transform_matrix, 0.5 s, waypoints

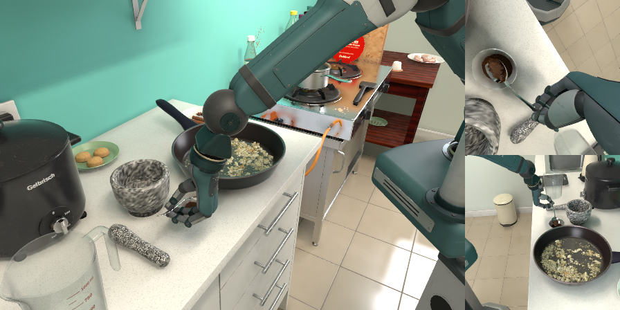R 112 646 87, 38 73 -56, -49 -35 -80, 0, tips 16 42 124, 25 55 125, 7 54 125. Camera -420 647 530, 83 -19 -53, -23 -97 0
matrix: 0.784 -0.489 0.383 0.112 -0.579 -0.353 0.734 0.646 -0.224 -0.797 -0.560 0.087; gripper: 0.000; thumb: 0.016 0.042 0.124; index: 0.025 0.055 0.125; middle: 0.007 0.054 0.125

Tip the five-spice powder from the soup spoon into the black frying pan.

matrix: 0.934 -0.280 0.223 0.098 -0.299 -0.264 0.917 0.613 -0.198 -0.923 -0.330 0.092; thumb: 0.018 0.063 0.114; index: 0.021 0.042 0.120; middle: 0.006 0.043 0.119
